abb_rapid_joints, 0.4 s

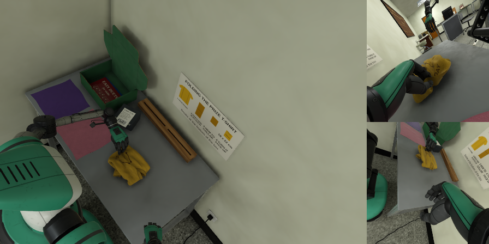R joints 25 114 -55 136 122 -21 -54, 289 -290 132, 0 0 -100, 58 81 0, 43, tips 15 18 124, 21 76 126, 4 76 126, -13 76 122, -28 79 110. L joints 42 40 -47 61 120 -80 -92, 463 184 37, -14 -42 -90, 0 91 -42, 0, tips 19 -45 123, 23 -60 127, 4 -53 125, -13 -49 122, -28 -51 110. Torso joints 311. Base. Camera 19 -428 1534, 48 30 -82, 74 -65 19
T_ROB_R: MoveAbsJ [25.2,114.5,-55.3,136.4,121.5,-21.4,-53.8], vmax, fine, tool0;
T_ROB_R: g_MoveTo 42.9;
T_ROB_R: Set_thumb [14.8,18.0,124.4];
T_ROB_R: Set_index [21.4,75.8,125.9];
T_ROB_R: Set_middle [3.8,76.0,125.6];
T_ROB_R: Set_ring [-12.7,76.4,121.7];
T_ROB_R: Set_little [-27.7,78.7,109.5];
T_ROB_L: MoveAbsJ [42.3,40.4,-47.5,61.3,119.5,-80.5,-92.3], vmax, fine, tool0;
T_ROB_L: g_MoveTo 0.0;
T_ROB_L: Set_thumb [18.5,-45.3,122.9];
T_ROB_L: Set_index [22.5,-59.6,126.9];
T_ROB_L: Set_middle [4.1,-53.4,125.0];
T_ROB_L: Set_ring [-12.7,-48.8,121.9];
T_ROB_L: Set_little [-27.9,-50.6,109.6];
Set_torso [311.2];
Set_base [0.0,0.0,0.0];

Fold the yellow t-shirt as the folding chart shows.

T_ROB_R: g_MoveTo 43.1;
T_ROB_R: Set_thumb [14.9,17.8,124.4];
T_ROB_R: Set_index [21.4,75.9,125.9];
T_ROB_R: Set_middle [3.9,76.0,125.5];
T_ROB_R: Set_ring [-12.7,76.5,121.7];
T_ROB_R: Set_little [-27.7,78.9,109.5];
T_ROB_L: MoveAbsJ [42.4,40.6,-47.3,60.4,119.5,-81.3,-92.9], vmax, fine, tool0;
T_ROB_L: Set_thumb [17.2,-55.9,118.6];
T_ROB_L: Set_index [20.7,-45.5,121.9];
T_ROB_L: Set_middle [4.4,-50.4,123.6];
T_ROB_L: Set_ring [-12.6,-49.2,121.9];
T_ROB_L: Set_little [-27.9,-50.5,109.7];
Set_base [0.1,0.1,0.0];
